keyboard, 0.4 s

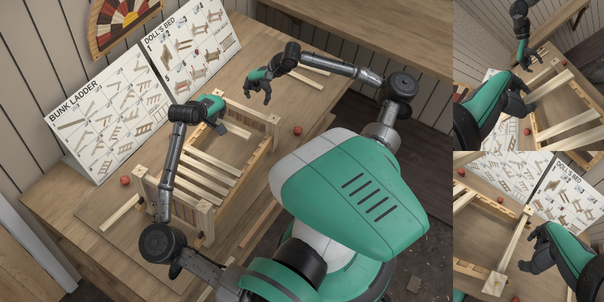R 98 1117 1003, 2 98 -19, -82 12 55, 33, tips 15 13 124, 15 80 125, 6 43 74, -10 41 66, -21 39 60. L -31 1045 847, 9 98 18, -51 20 -83, 10, tips 16 -30 124, 15 -64 125, 6 -45 63, -10 -43 56, -22 -41 51. Base. Camera 1320, 0 82 58, 100 0 0

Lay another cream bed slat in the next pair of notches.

R> d51 f31 w75 i3 e24 l2 L> d1 f79 x10
